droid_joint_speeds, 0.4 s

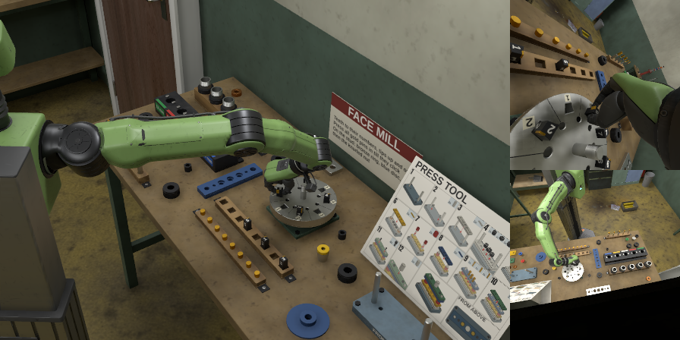R joints -56 99 57 66 24, 356 -591 880, 35 -7 -93, 20 98 0, 6, tips 15 33 125, 16 62 125, 7 45 63, -10 43 56. Torso joints 684. Base. Camera -1043 -579 2063, 78 3 -62, 4 -100 -1

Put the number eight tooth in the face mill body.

[0.00, 0.00, 0.00, 0.00, 0.00, 0.85, 0.000, -0.018, 0.001, -0.002, 0.010, 0.000, 0.000, -0.004, 0.009, 0.000, -0.004, 0.011, 0.000, 0.000, 0.000, 0.000]
